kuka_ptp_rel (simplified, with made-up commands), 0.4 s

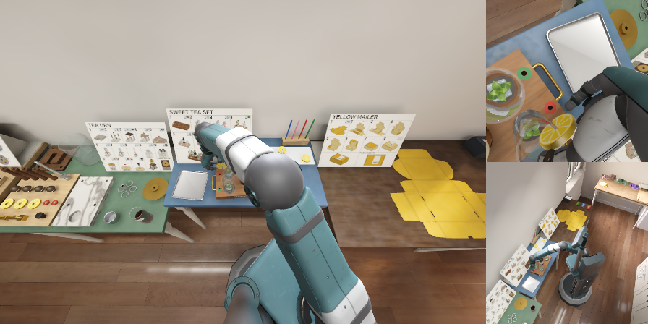R joints -79 47 76 50 -70, 200 578 140, 54 -21 -82, -67 48 -57, 41, tips 15 8 124, 15 86 125, 6 43 75. Torso joints 674. Base. Head 44 57. Camera -11 222 792, 38 38 -84, 70 -71 0

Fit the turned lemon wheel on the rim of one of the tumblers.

PTP_REL {A1 0.36, A2 5.07, A3 -9.05, A4 9.96, A5 3.76}
GRIP(34.3)
SET_thumb({thumb_x 0.0, thumb_y 5.3, thumb_z 0.0})
SET_index({index_x -0.1, index_y -5.5, index_z 0.4})
